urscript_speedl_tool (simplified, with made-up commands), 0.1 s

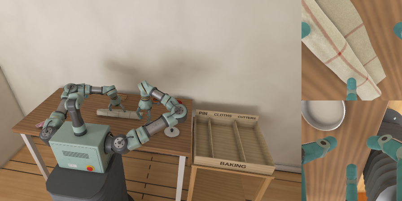R -51 839 1055, 0 100 -1, -51 -1 -86, 49, tips 0 -32 146, 28 16 147, -28 16 146. L -297 948 1339, 7 91 40, 16 -41 90, 125, tips 0 70 146, 61 -35 147, -61 -35 147. Base. Camera 1880, -1 55 83, 100 2 0

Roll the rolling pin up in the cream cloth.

right: speedl(in_tool([0.000, 0.000, 0.000, 0.00, 0.00, 0.00]), a=5)
right: rq_move(167)
right: set_thumb([0.000, 0.000, 0.000])
right: set_index([0.000, 0.000, 0.000])
right: set_middle([0.000, 0.000, 0.000])
left: speedl(in_tool([-0.005, -0.089, 0.000, 0.00, 0.00, 0.00]), a=5)
left: rq_move(32)
left: set_thumb([0.000, 0.000, 0.000])
left: set_index([0.000, 0.000, 0.000])
left: set_middle([0.000, 0.000, 0.000])
set_base([0.000, 0.000, 0.00])
